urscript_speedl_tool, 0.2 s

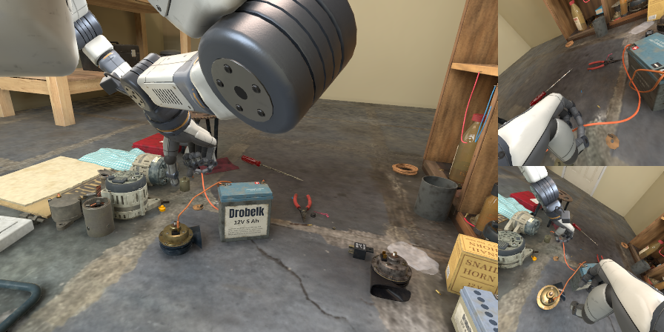R -121 238 537, -12 99 8, 46 -2 89, 17, tips 15 24 124, 15 69 125, 7 44 74, -10 41 66, -21 39 59. L -124 355 803, 6 99 -12, -88 0 -48, 0, tips 18 -37 106, 20 -51 107, 7 -45 63, -10 -43 56, -22 -42 51. Camera 441, 1 37 93, 100 -4 0

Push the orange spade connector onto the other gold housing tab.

speedl(in_tool([0.000, 0.000, 0.000, 0.00, 0.00, 0.00]), a=5) # right
rq_move(210) # right
set_thumb([0.000, 0.000, 0.000]) # right
set_index([0.000, 0.000, 0.000]) # right
set_middle([0.000, 0.000, 0.000]) # right
set_ring([0.000, 0.000, 0.000]) # right
set_little([0.000, 0.000, 0.000]) # right
speedl(in_tool([0.056, -0.005, -0.087, 0.03, 0.20, -0.05]), a=5) # left
rq_move(254) # left
set_thumb([0.000, 0.000, 0.000]) # left
set_index([0.000, 0.000, 0.000]) # left
set_middle([0.000, 0.000, 0.000]) # left
set_ring([0.000, 0.000, 0.000]) # left
set_little([0.000, 0.000, 0.000]) # left
